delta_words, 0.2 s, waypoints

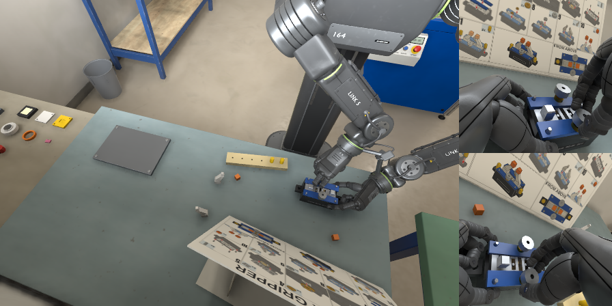R 263 612 300, 0 100 0, -80 0 -59, 21, tips 12 22 105, 20 55 105, 5 56 105, -8 36 48, -18 35 43. L 291 648 268, -81 53 26, 31 0 95, 35, tips 13 -7 105, 13 -72 106, 5 -37 53, -8 -36 47, -19 -35 43. Base. Camera 677, -1 84 54, 100 1 0

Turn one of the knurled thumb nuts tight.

R right 1 down 1 away 2 tipaway 1 ccw 34 open 6t500497499i500504500m500503500r500500503l500500502 L right 1 close 15t501481498i501518498m500500500r499500500l501500500 B500500500
